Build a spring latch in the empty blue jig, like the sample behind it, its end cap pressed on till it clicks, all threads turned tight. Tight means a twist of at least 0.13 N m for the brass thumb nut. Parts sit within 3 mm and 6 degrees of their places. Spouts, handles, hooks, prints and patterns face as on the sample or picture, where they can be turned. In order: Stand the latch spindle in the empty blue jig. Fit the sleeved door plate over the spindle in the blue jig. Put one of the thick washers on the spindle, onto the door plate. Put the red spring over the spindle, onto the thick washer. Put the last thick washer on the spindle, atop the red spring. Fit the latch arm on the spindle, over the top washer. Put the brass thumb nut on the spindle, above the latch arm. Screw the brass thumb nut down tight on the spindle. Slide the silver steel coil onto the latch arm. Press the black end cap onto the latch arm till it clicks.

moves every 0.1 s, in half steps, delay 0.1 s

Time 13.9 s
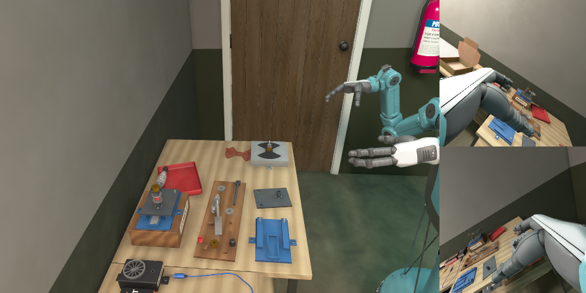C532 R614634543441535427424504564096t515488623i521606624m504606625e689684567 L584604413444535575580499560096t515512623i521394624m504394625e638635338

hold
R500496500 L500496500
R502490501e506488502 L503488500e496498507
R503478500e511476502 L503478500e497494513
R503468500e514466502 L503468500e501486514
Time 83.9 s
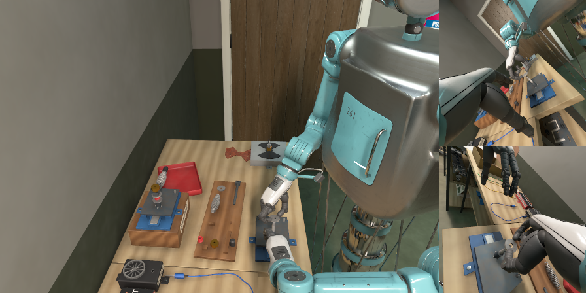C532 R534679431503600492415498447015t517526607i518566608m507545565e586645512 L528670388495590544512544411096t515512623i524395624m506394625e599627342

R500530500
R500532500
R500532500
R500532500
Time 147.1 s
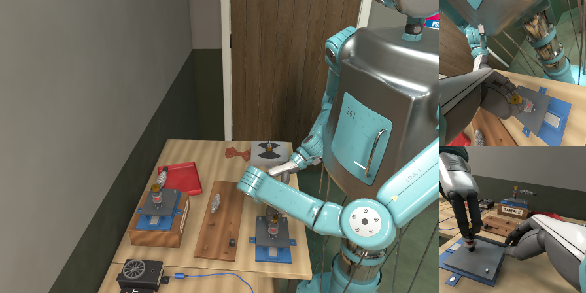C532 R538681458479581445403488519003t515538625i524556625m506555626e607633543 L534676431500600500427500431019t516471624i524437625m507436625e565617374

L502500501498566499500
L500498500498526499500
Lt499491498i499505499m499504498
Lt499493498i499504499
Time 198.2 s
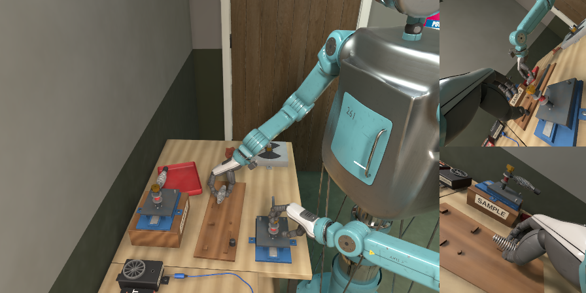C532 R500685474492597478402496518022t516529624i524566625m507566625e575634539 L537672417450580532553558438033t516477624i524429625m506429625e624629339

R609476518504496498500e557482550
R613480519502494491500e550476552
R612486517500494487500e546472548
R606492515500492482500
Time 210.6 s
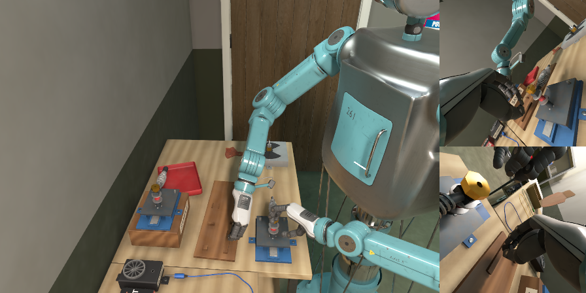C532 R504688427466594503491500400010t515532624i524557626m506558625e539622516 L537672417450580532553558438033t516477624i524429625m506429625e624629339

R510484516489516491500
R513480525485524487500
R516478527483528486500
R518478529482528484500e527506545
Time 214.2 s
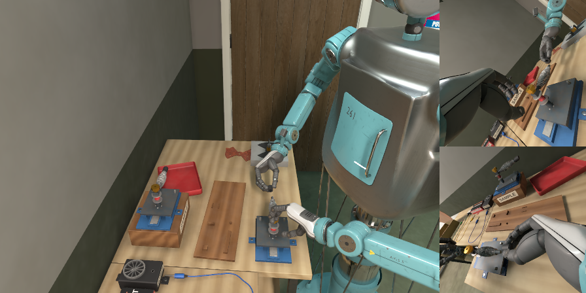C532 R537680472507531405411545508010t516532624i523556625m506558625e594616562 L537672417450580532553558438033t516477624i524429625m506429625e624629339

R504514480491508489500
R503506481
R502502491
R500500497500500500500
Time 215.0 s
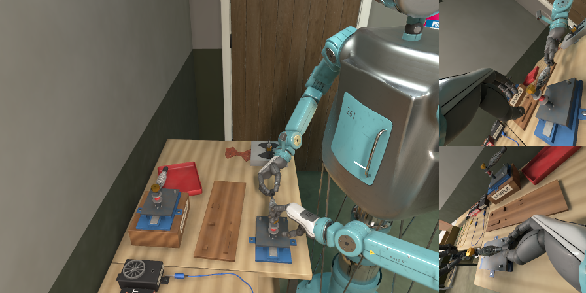C532 R538682469504524403415552509010t516532624i523556625m506558625e595620560 L537672417450580532553558438033t516477624i524429625m506429625e624629339

R495500488508490499500
R498500487t500510498i499494498
R499500489503496500500
R499500489
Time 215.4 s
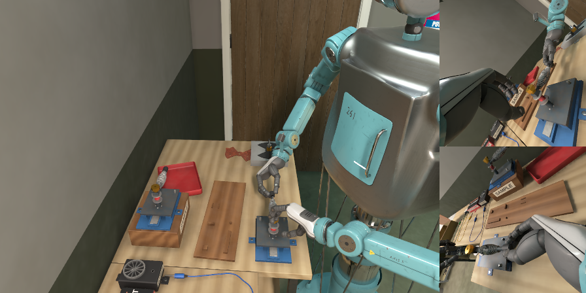C532 R537682466509529405415551508010t515532624i523556625m506558625e594620559 L537672417450580532553558438033t516477624i524429625m506429625e624629339

R498498487
R498498487501502498500
R499498492
hold
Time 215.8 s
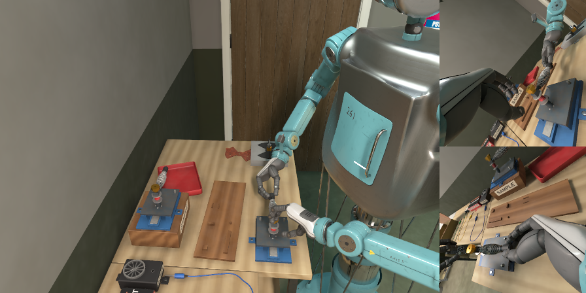C532 R537682464509530405415552508010t515532624i524557625m506558625e596623556 L537672417450580532553558438033t516477624i524429625m506429625e624629339

hold
hold
R501500496t502518494i498490496m500493496
R499500492t504527489i497485494m500488494
R498500487t504530487i497484493m499487493
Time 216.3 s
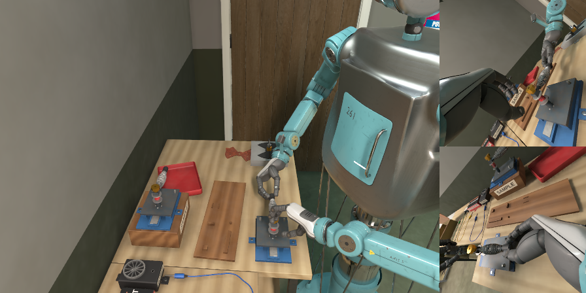C532 R537682463509530405415552508009t515532624i523556625m506557625e596624556 L537672417450580532553558438033t516477624i524429625m506429625e624629339

R499500486i497484493
R499500483
R500500479m500487494
R498502477
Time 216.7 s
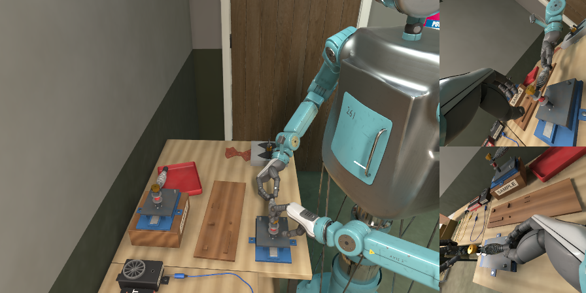C532 R537682462509530405415552508008t514534624i524555625m505557624e597625555 L537672418450580532553558438033t516477624i524429625m506429625e624629339

R498502475t504530487i497486494
R501502474
R501500474499500502500 L498500496502500501500
hold
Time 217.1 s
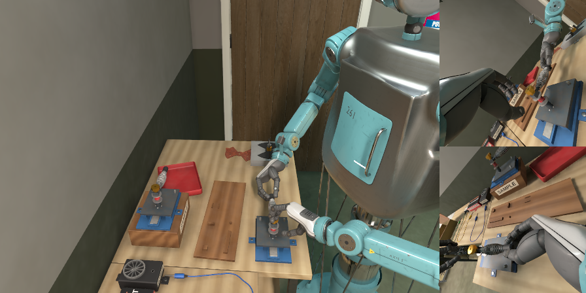C532 R537682462509530405415552508007t514533624i525554624m506556624e597625554 L537672418450580532553558438033t516477624i524429625m506429625e624629339

R501502477
R501502477
Rt505529488i496489496
R502502483t504527490i496490497m500490496
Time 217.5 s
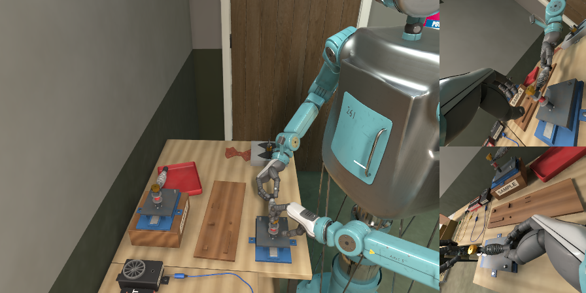C532 R537681462509530405415551508007t513532624i525553624m506556624e597625554 L537671418450580532553558438033t516477624i524429625m506429625e624629339

R502502491t504525491i496491497m500491496
R503502497t504524491
R503500500t504523492i498491496m499491496
R503500505t504522492
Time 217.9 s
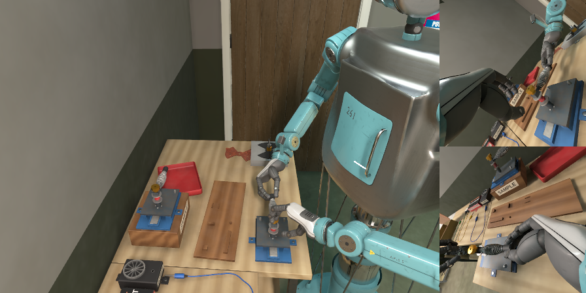C532 R537681462509530405415551508009t513532624i523554625m507556624e596624555 L537672417450580533553558438033t516477624i524429625m506429625e624629339

R502500510m499491496
R502502510t504521493i498491497
Rt503520493
hold
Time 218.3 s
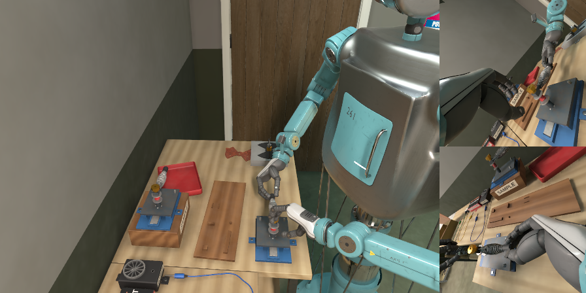C532 R537682463509530405415551508009t514533624i525555625m506557625e596623556 L537672417450580533553559438033t516477624i524429625m506429625e624629339

hold
R500502503t502518494i497491496m499491495
R500502500t502516495i497493497m499492496
R500502500t502514496
R500502500t502514496i498494498m500494497
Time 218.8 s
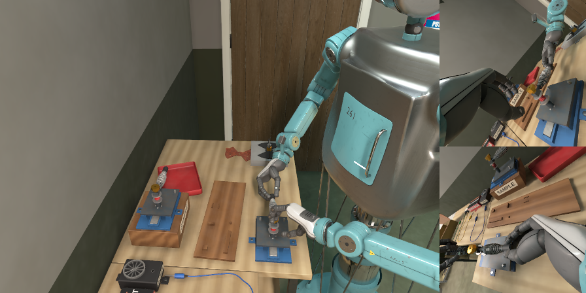C532 R537682463509530405415551508009t514532624i524555625m506557625e596624556 L537672417450580533553558438033t516477624i524429625m506429625e624629339

Rt502513496i499494498
Ri499495498
Rt502512497
Rt501506499i499497499m500497499
Rt500499500i499500500m499500500
Ri500501500m500501500
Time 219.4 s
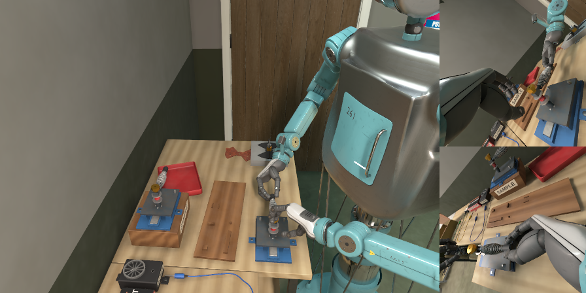C532 R537682463509530405415551508010t513531624i524555625m506557625e596624556 L537672417450580533553558438033t516477624i524429625m506429625e624629339

Rt500499500i500502500m500502500
Rt500499500i500503500m500502500
Rt500498500i500503500m500503500
Rt501493500i500512500m500509500
Rt502492500i500513500m501511500
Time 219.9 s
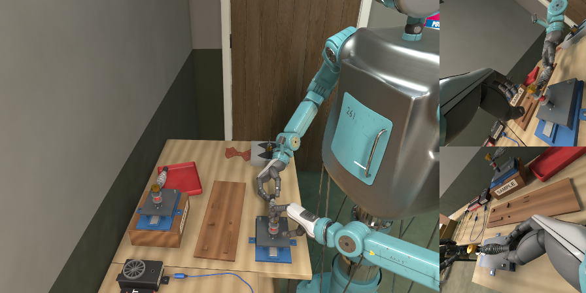C532 R537682463509530405415551508016t513528625i524559625m506561625e596624556 L537672417450580533553558438033t516477624i524429625m506429625e624629339

Rt502495500
hold
Rm500502500
hold
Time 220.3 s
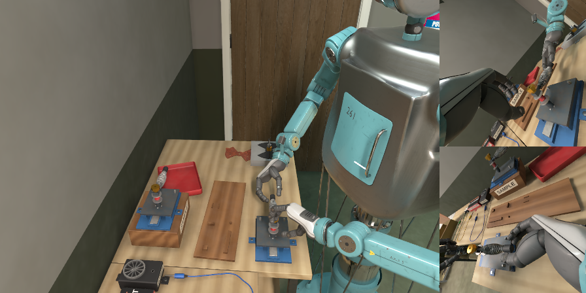C532 R537682463509530405415551508034t515522625i524571625m506571625e596624556 L537672417450580533553558438033t516477624i524429625m506429625e624629339

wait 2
R500500506
R501500514
R503506521
R503516521
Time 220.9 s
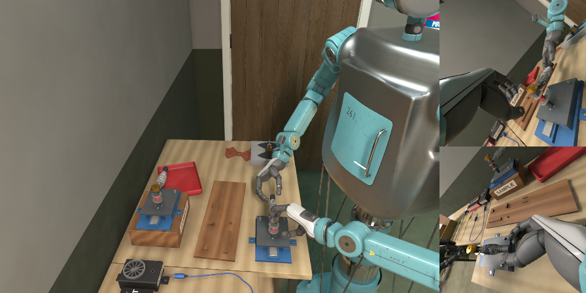C532 R537682465509530405415551508034t515522625i524571625m506571625e596623557 L537672417450580533553558438033t516477624i524429625m506429625e624629339

R504528511
R505540494
R509540474
R517528453
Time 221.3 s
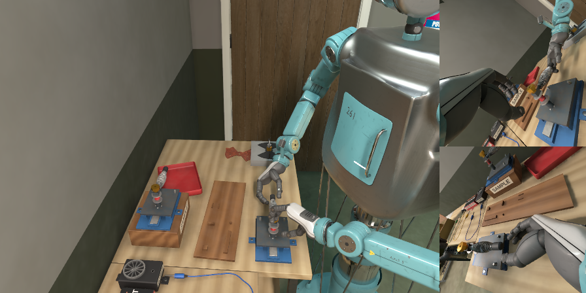C532 R538689466509530405415551508034t515522625i524571625m506571625e592622557 L537672417450580533553558438033t516477624i524429625m506429625e624629339

R516514448
R510506455
R503504469
R500502479
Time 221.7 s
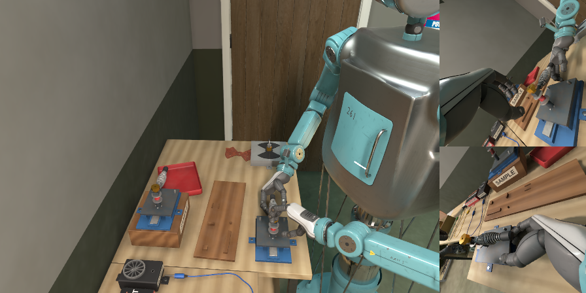C532 R541692456509530405415551508034t515522625i524571625m506571625e597630549 L537672417450580533553558438033t516477624i524429625m506429625e624629339

R499500489
hold
hold
hold
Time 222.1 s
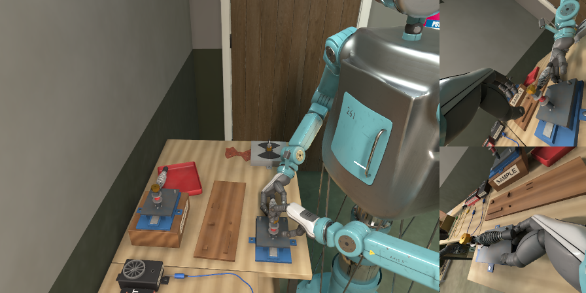C532 R541692455509530405415551508033t515522625i524571625m506570624e599631547 L537672417450580533553558438033t516477624i524429625m506429625e624629339

R502496513m501502502
R504494532
R506492561m500501501
R507490575502498501500m500499499
R503482566512496505500
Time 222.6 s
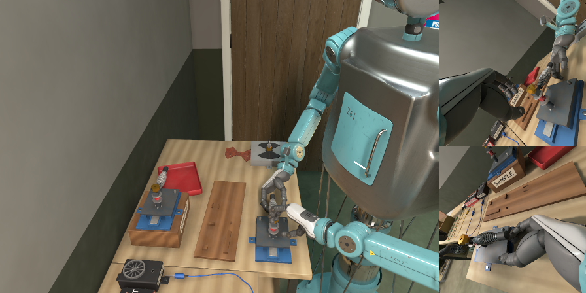C532 R542691463509530405415551508034t515522625i524571625m507572626e595624556 L537672417450580533553559438033t516477624i524429625m506429625e624629339

R499474544522494508500
R497470521528492511500e548492502
R496470507531490513500e546504490
R493470499532490515500
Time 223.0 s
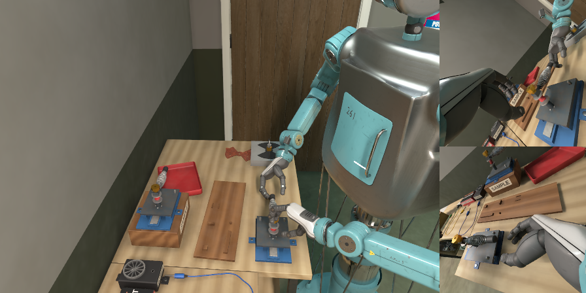C532 R542686471511545412411544511034t515522625i524571625m507571625e603621558 L537672417450580533553559438033t516477624i524429625m506429625e624629339

R493470496532490515500
R492468493532490515500
R491468492534490516500
R491470492534490516500
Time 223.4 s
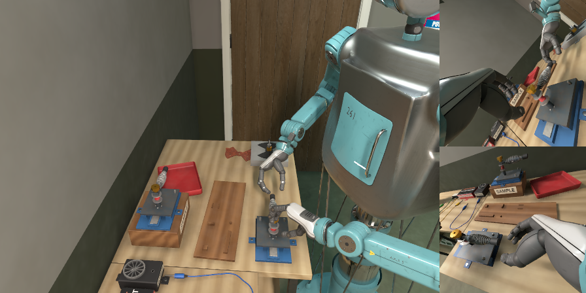C532 R541681471512563424407533514034t515522625i524571625m507571625e608623554 L537672417450580533553558438033t516477624i524429625m506429625e624629339

R494470492532490515500
R494472492532492515500
R494472492532492515500
R494470492532490515500
